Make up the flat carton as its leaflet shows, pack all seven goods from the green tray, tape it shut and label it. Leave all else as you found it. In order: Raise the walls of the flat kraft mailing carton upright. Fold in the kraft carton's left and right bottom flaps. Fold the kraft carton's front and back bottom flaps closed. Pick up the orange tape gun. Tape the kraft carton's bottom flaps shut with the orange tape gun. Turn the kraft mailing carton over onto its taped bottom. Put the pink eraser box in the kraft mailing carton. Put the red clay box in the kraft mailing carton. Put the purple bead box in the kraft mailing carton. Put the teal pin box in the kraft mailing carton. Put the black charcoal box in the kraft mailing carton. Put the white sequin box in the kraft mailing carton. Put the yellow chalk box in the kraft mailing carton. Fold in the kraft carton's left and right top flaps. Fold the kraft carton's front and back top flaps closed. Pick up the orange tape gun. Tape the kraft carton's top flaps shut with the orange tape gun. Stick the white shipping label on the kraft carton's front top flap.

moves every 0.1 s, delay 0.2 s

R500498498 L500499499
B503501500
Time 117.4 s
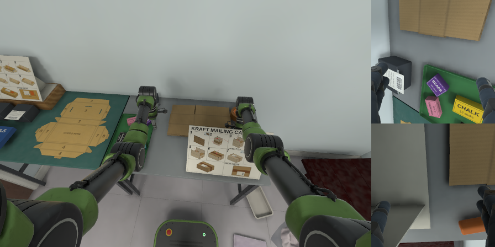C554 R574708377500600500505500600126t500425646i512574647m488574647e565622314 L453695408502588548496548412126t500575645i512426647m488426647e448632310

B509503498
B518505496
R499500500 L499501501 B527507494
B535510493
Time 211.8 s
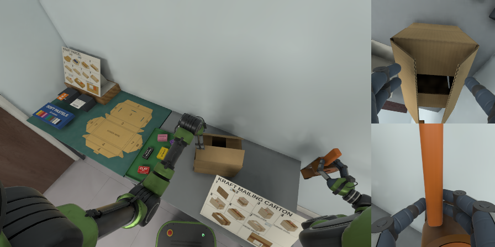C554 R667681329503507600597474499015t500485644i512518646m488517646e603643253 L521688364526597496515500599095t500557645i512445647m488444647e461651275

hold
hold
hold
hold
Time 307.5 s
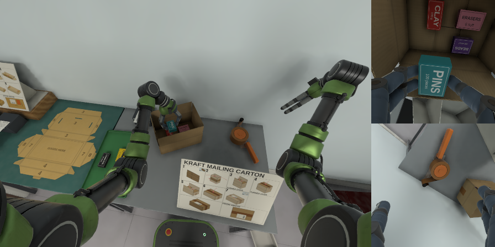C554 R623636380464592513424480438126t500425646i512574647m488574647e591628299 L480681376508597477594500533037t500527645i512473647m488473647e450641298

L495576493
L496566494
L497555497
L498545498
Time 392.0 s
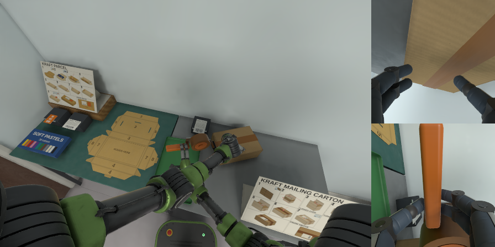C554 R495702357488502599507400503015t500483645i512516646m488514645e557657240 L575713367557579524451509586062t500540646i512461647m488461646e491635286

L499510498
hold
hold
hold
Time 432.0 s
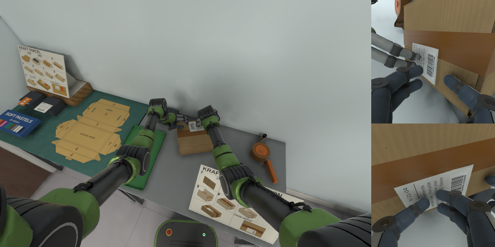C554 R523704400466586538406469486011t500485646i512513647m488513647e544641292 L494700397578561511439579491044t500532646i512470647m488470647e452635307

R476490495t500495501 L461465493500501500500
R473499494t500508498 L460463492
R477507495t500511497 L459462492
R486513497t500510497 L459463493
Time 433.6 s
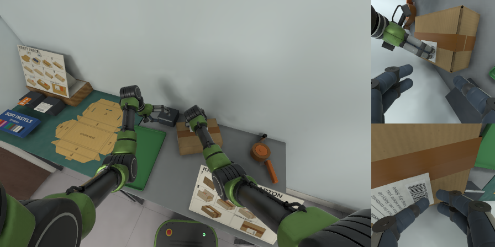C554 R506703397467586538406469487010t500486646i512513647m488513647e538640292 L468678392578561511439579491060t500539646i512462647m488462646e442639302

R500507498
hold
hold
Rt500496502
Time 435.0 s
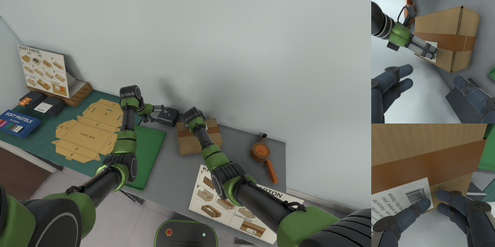C554 R505705397467586539406470486008t500488645i512513647m488513647e537639293 L468678393578561511439579491060t500539646i512462647m488462647e442639302

R507475498t500478502i500512500m500512500
R519459498t500467500i500520500m500520500
R532450498499500501500t500477498i500522500m500522500
R547449496t500491498
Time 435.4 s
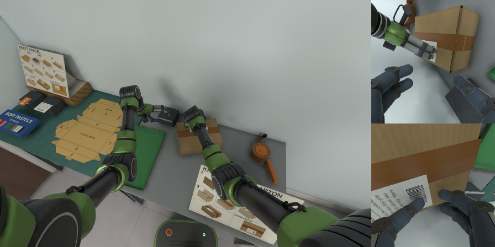C554 R507699396467586538406470486037t500468647i512522647m488522647e538640291 L468678392578561511439579491060t500539646i512462647m488462647e442639301

R558450496499500500500t500501499
R564454495
R566457495t500502500
R562462494500500500500
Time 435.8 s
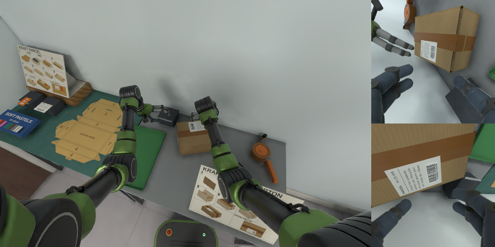C554 R521685396466587537406469487061t500459645i512537647m488537647e543642290 L468677392578561511439579491060t500539646i512462647m488462647e442639302

R555467493501500500500
R538477494
R521487496
hold
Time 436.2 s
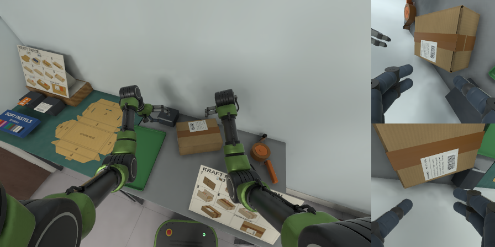C554 R541672394466586537406469487060t500460645i512538647m488538647e551644288 L468678392578561511439579491060t500539646i512462647m488462647e441639301

hold
hold
hold
hold
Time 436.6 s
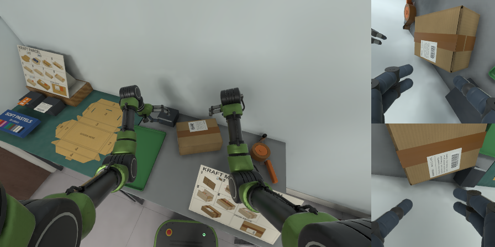C554 R543671394466586538406469487060t500460645i512538647m488538647e552644288 L468678392578561511439579491060t500539646i512462647m488462646e442639301

hold
hold
hold
hold
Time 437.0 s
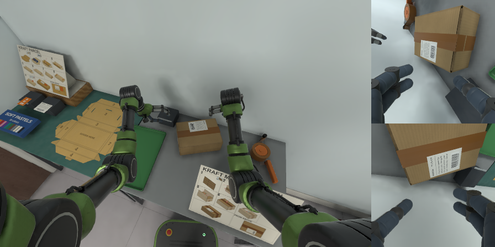C554 R543671394466586538406469487060t500460645i512538647m488538647e552644288 L468678392578561511439579491060t500539646i512462647m488462647e442639301

hold
hold
hold
hold
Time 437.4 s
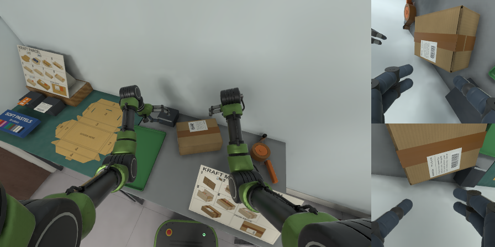C554 R543671394466586538406469487060t500460645i512538647m488538647e552644288 L468678392578561511439579491060t500539646i512462647m488462647e442639301

done
